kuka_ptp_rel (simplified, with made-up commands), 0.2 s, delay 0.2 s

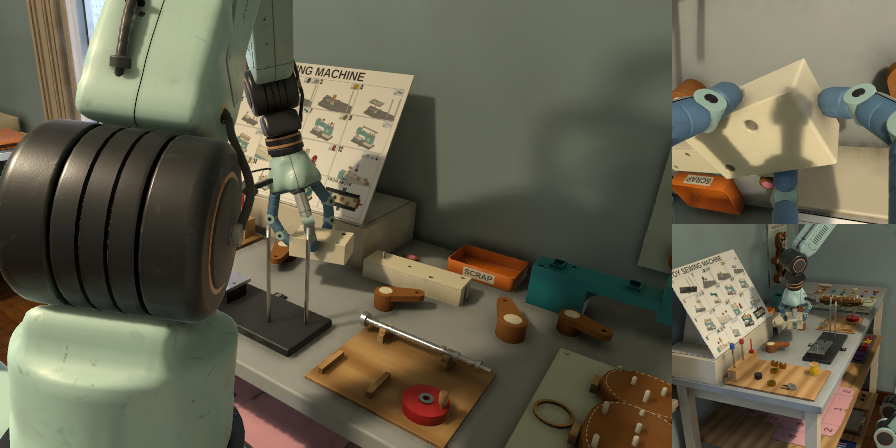R joints -33 34 99 -27 48 4, 436 220 85, 9 -26 -96, 66 74 -14, 57, tips 0 -38 147, 28 16 146, -34 21 147. Torso joints 271. Base. Camera -208 -283 435, 76 53 -37, 58 -81 5

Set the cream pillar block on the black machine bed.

PTP_REL {A1 -0.52, A2 -4.16, A3 -0.48, A4 1.87, A5 4.92, A6 0.68}
GRIP(42.5)
